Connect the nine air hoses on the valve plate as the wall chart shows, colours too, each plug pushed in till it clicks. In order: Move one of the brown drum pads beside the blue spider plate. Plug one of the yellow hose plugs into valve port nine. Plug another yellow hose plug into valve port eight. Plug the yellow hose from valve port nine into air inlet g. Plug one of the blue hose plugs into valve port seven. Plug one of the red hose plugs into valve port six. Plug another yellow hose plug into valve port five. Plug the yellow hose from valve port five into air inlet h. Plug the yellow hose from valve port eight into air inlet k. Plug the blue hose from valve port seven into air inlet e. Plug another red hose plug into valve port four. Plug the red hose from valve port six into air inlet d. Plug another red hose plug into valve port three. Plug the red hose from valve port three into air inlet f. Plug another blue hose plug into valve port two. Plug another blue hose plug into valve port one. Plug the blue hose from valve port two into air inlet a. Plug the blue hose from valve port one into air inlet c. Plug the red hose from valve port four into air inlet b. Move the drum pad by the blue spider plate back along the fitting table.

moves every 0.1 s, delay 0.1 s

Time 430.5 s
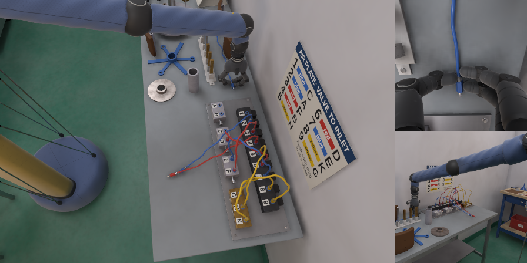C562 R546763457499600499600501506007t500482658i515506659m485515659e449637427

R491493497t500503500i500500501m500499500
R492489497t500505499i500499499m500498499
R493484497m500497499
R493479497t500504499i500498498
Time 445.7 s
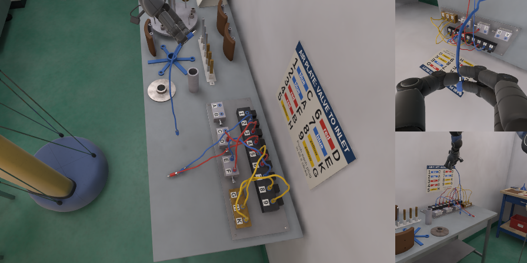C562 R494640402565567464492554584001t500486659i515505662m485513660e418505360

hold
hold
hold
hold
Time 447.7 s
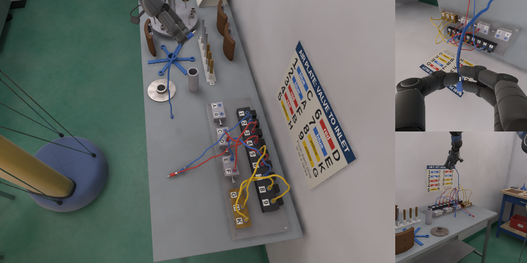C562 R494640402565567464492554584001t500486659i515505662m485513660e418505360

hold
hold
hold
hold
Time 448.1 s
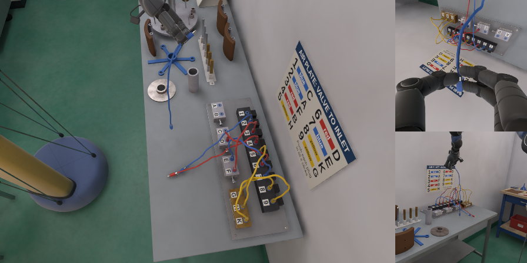C562 R494640402565567464492554584001t500486659i515505662m485513660e418505360

hold
hold
hold
hold
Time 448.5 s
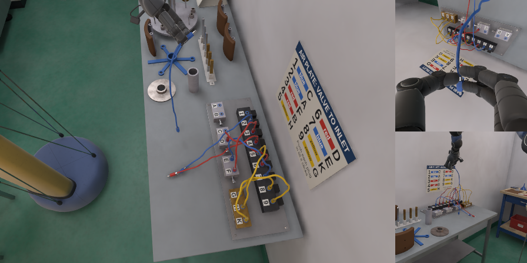C562 R494640402565567464492554584001t500486659i515505662m485513660e418505360

hold
hold
hold
hold
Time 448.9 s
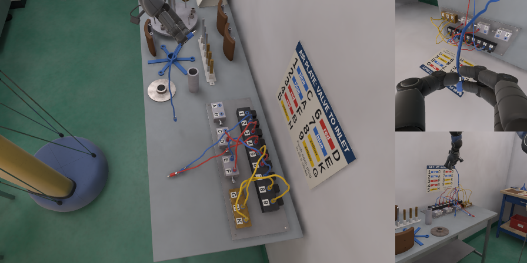C562 R494640402565567464492554584001t500486659i515505662m485513660e418505360

hold
hold
hold
hold
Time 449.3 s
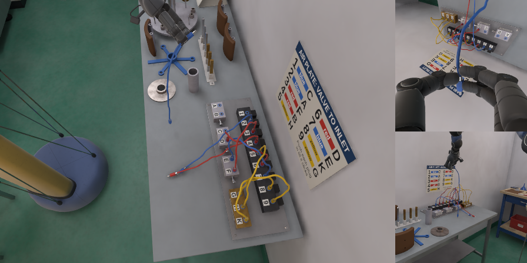C562 R494640402565567464492554584001t500486659i515505662m485513660e418505360

hold
hold
hold
hold
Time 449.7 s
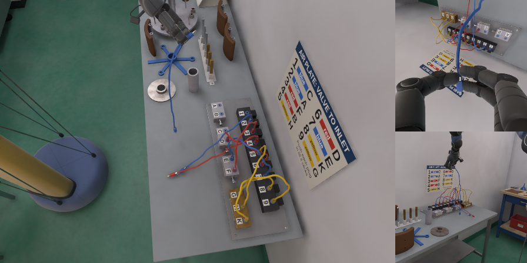C562 R494640402565567464492554584001t500486659i515505662m485513660e418505360

hold
hold
hold
hold
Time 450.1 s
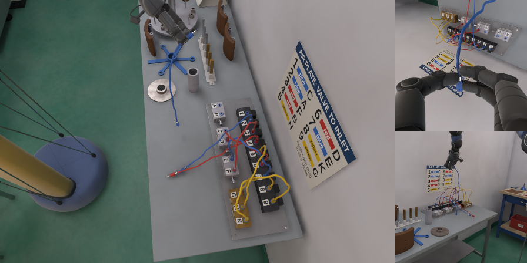C562 R494640402565567464492554584001t500486659i515505662m485513660e418505360

hold
hold
hold
hold
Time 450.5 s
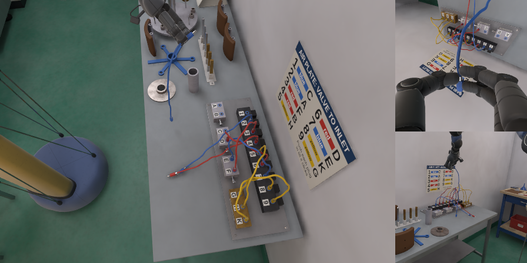C562 R494640402565567464492554584001t500486659i515505662m485513660e418505360

hold
hold
hold
hold
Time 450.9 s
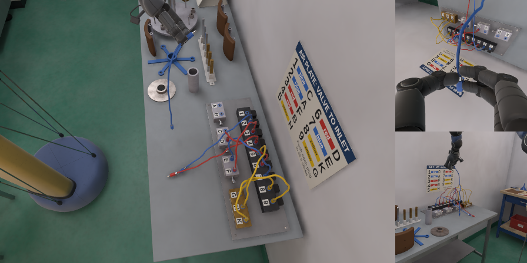C562 R494640402565567464492554584001t500486659i515505662m485513660e418505360

hold
hold
hold
hold
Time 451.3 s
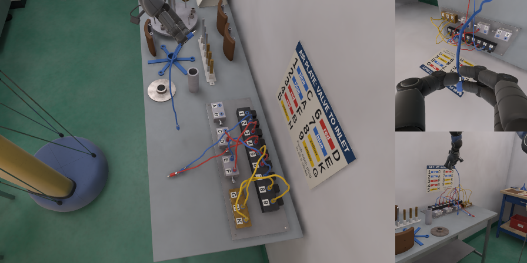C562 R494640402565567464492554584001t500486659i515505662m485513660e418505360

hold
hold
hold
hold
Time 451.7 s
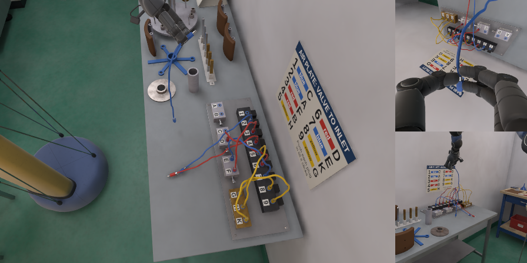C562 R494640402565567464492554584001t500486659i515505662m485513660e418505360

hold
hold
hold
hold
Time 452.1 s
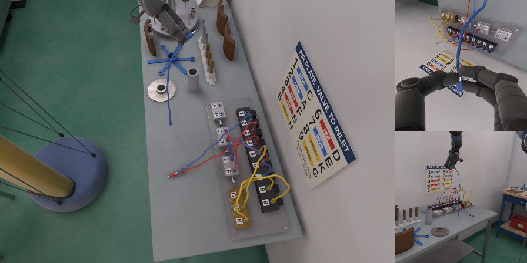C562 R494640402565567464492554584001t500486659i515505662m485513660e418505360

hold
hold
hold
hold
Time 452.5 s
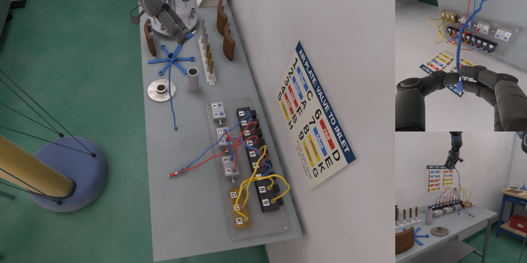C562 R494640402565567464492554584001t500486659i515505662m485513660e418505360

hold
hold
hold
hold
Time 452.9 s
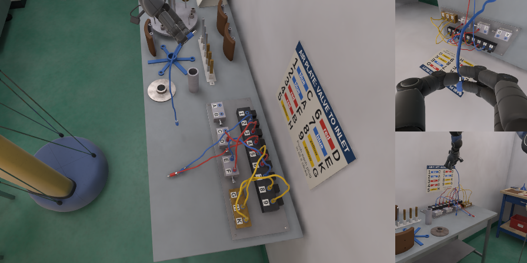C562 R494640402565567464492554584001t500486659i515505662m485513660e418505360

hold
hold
hold
hold
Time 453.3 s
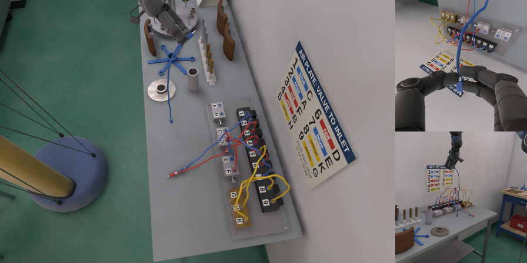C562 R494640402565567464492554584001t500486659i515505662m485513660e418505360

hold
hold
hold
hold
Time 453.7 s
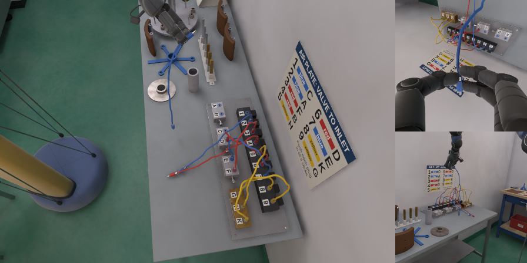C562 R494640402565567464492554584001t500486659i515505662m485513660e418505360

hold
hold
hold
hold
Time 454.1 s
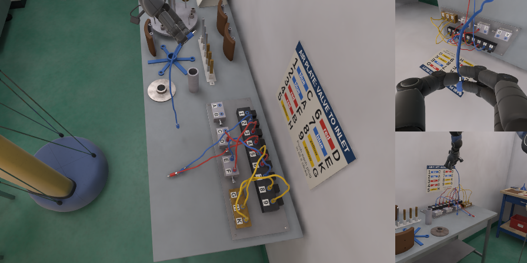C562 R494640402565567464492554584001t500486659i515505662m485513660e418505360

hold
hold
hold
hold
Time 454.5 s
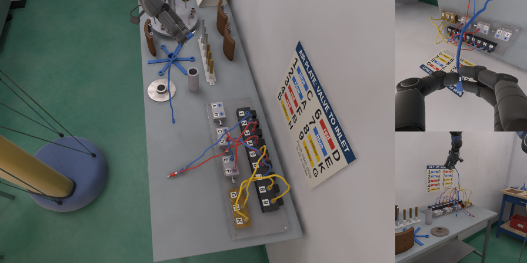C562 R494640402565567464492554584001t500486659i515505662m485513660e418505360

hold
hold
hold
hold
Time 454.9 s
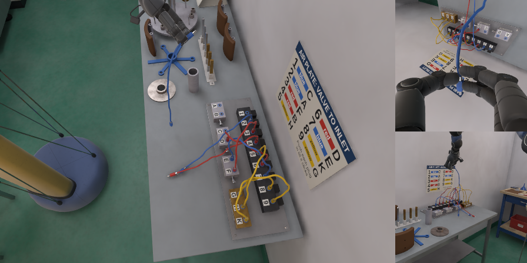C562 R494640402565567464492554584001t500486659i515505662m485513660e418505360

R489508498495490502500
R481518497491481505500
R483523497492478507500
R492523498494478509500
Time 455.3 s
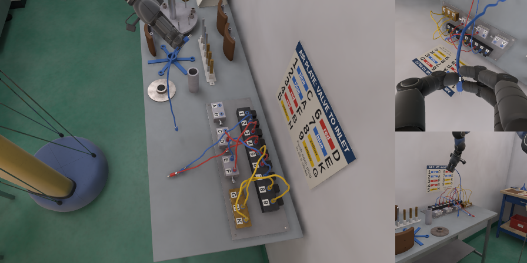C562 R489646402567568470474560576001t500486659i515505662m485513660e417505358

R502524502495478512500
R511525506496478513500
R518527508496478513500
R521529508495478511500
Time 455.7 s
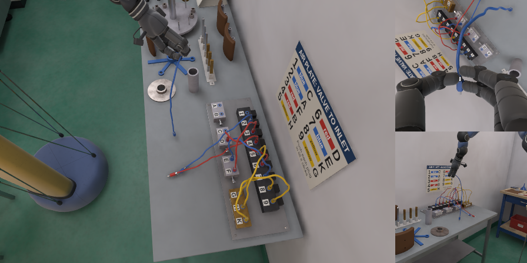C562 R492658404562577485442558557001t500486659i515505662m485513660e415511345

R523532509491479508500
R524534509487480504500
R522536508484482499500
R520535506483484495500
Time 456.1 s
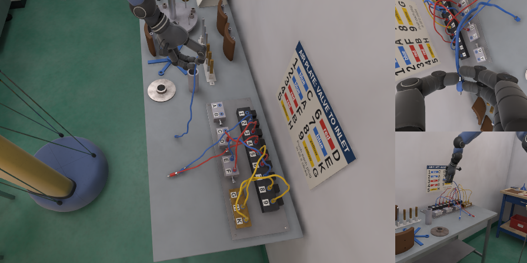C562 R504675407559580489422559521001t500486659i515505662m485513660e426523349

R517533504482487491500
R515531502482488488500
R515530502481489487500
R516528503481490486500
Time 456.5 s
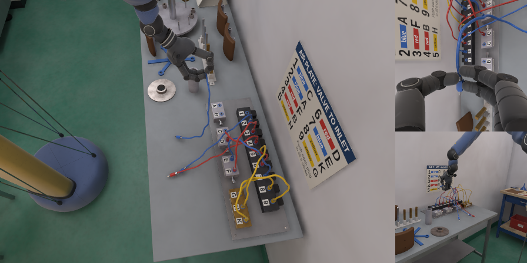C562 R511688408570569482429570493001t500486659i515505662m485513660e436533359

R517529504481489487500
R519529504480489488500
R521530503479489488500
R523529503479490490500
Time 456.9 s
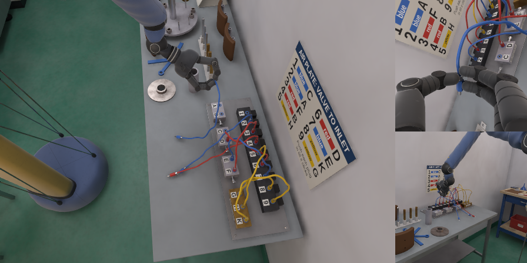C562 R521701410584550477445574460001t500486659i515505662m485513660e449554372

R525528503478490492500
R527528502478490494500
R529527502478491497500
R530525501477491499500
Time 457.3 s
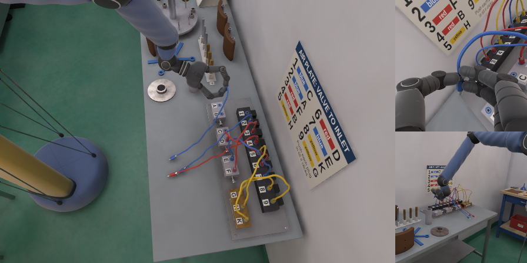C562 R533714411591534476460559430001t500486659i515505662m485513660e455576379

R529525499476492499500
R528527495476493498500
R525529490477495496500
R521529486478496494500
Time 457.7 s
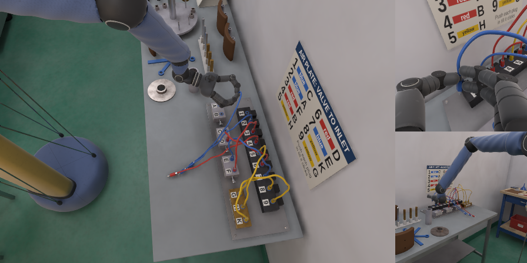C562 R547726410594524475468530410001t500486659i515505661m485513660e456593381

R518527487482497493500
R516522490487498494500
R515513494493499496500
R514506497
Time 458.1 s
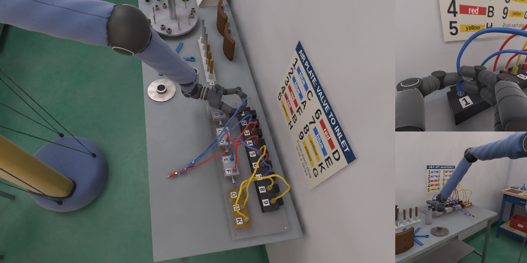C562 R556738406596510473472509405001t500485659i515505661m485513660e455612381

R508500499
R501498499500499500500
R499497499
hold
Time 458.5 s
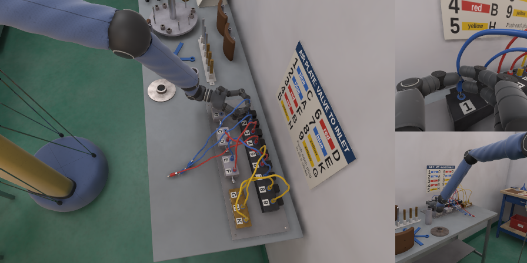C562 R559739406596508473472508404001t500486659i515505661m485513660e454616382

hold
hold
hold
hold
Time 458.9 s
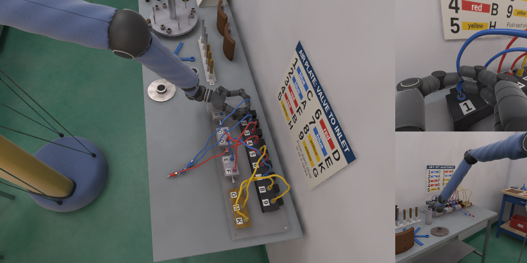C562 R560739406596508473473508404001t500486659i515505662m485513660e454616382

hold
hold
hold
hold
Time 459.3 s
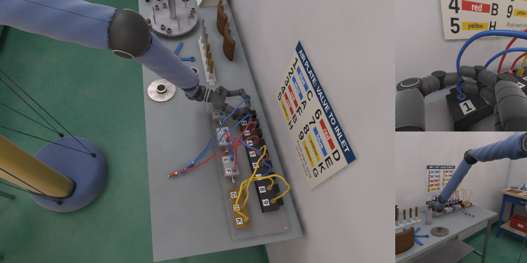C562 R559739406596508473473508404001t500486659i515505662m485513660e454616382

hold
hold
hold
hold
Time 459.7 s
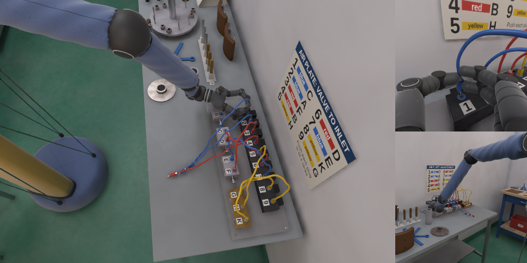C562 R560739406596508473473508404001t500486659i515505662m485513660e454616382

hold
hold
hold
hold
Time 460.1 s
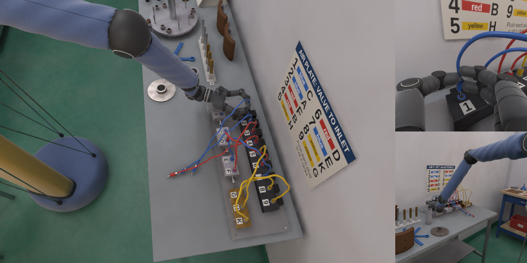C562 R559739406596508473473508404001t500486659i515505662m485513660e454616382

hold
hold
hold
hold
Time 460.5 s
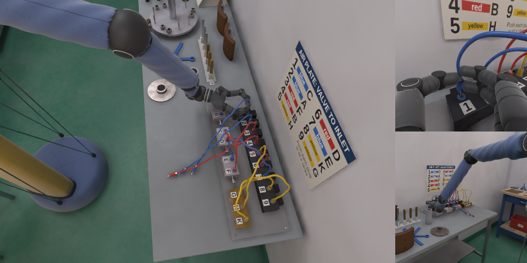C562 R559739406596508473473508404001t500486659i515505662m485513660e454616382

hold
hold
hold
hold
